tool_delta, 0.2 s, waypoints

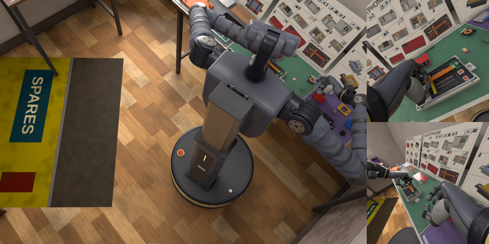R 651 1242 733, -76 63 18, 23 0 97, 2, tips 17 34 106, 18 60 108, 6 43 74, -10 40 66, -21 39 59. L 478 1329 926, 10 99 -7, -77 4 -64, 0, tips 17 -36 106, 19 -55 108, 7 -44 69, -10 -41 61, -22 -40 55. Base. Camera 2164, 3 92 40, 100 -4 0

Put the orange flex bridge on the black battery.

R500500500500500500501t500500500i500500500m500500500r500500500l500500500 L500501501500500500500t500499500i500501500m500500501r500500500l501500501 B500500500
